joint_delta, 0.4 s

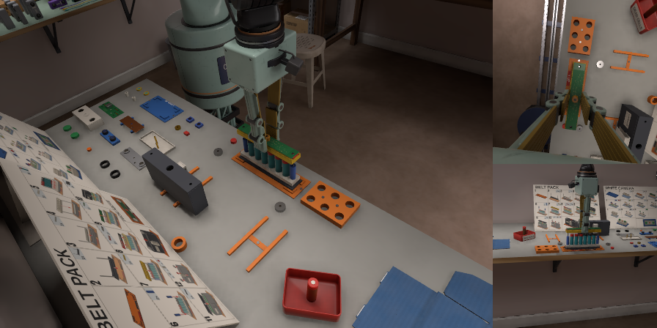R joints 29 37 111 0 33 -30, 650 -350 115, 0 0 -100, 0 -100 0, 31. Torso joints 144. Base. Camera 1051 -761 606, -54 46 -71, 71 70 -9

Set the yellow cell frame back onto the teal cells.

R500501500500498500494 B500500500
